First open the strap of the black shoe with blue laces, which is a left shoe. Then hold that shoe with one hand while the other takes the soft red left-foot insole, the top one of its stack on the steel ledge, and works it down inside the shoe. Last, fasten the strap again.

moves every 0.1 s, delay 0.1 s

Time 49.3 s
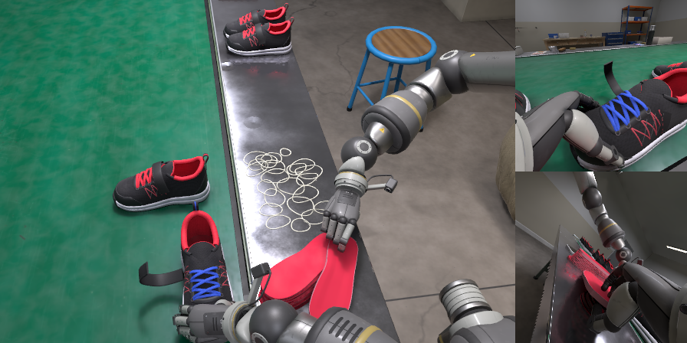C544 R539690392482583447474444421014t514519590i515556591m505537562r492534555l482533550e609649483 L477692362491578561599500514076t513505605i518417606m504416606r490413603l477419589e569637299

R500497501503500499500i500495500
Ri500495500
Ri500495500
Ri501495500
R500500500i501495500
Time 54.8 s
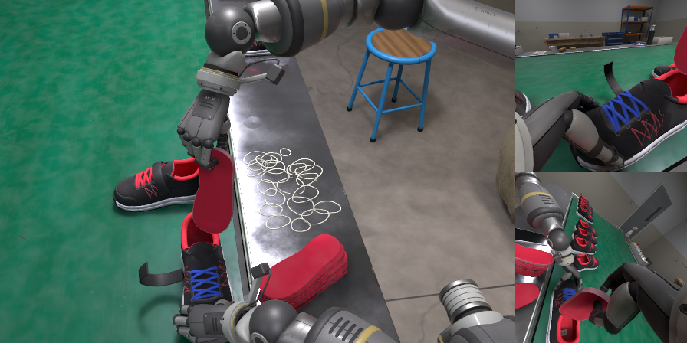C544 R480630388499600498462498407001t515525591i516541591m506538552r492536547l482535543e557592449 L477692362491579561599500514076t513505605i518418606m504417606r490413603l477419589e569637299

R492499503
hold
R500500501
hold
R500499500 L500499500
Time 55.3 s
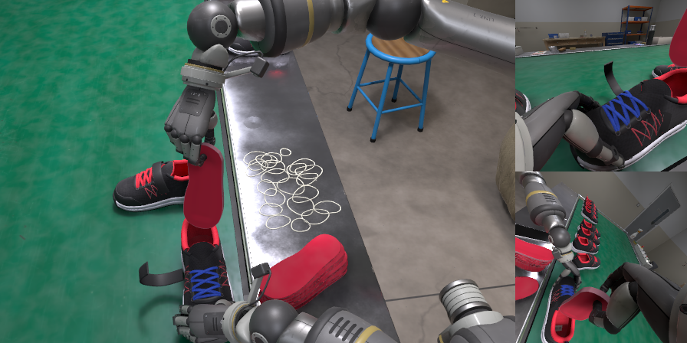C544 R477630389499600500466500406001t515525591i516541591m506538552r492536547l482535543e554593442 L477692362491579561599500514076t513505605i518418606m504417606r490413603l477419590e569637299

R500498500e499498502 L500498500500500500500e498501495
R500498500e498500505 L499498500e495504489
R500499500e496504509 L499498500r500503501l501501501e492508483
Re494507511 Le491512480
Re493509512 Le490514479
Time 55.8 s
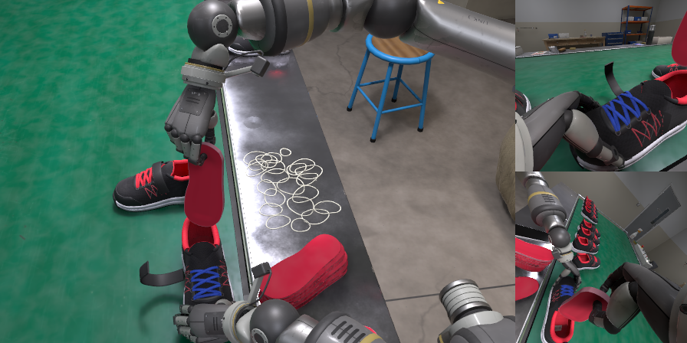C544 R478629390500600500466500406001t515525591i516541591m506538553r492536547l482535543e553594445 L478692362491579561599500514076t513505605i518418606m504417606r490413603l477419589e568639295

R500498500500499500500e493510511 Ll501500500e489515480
Re493510510 Le489516481
R499499500500500500500e493510509 L499499499e490515484
R500500500e494510507 L499500500e491513488
R500501500e495508505 Le493511491
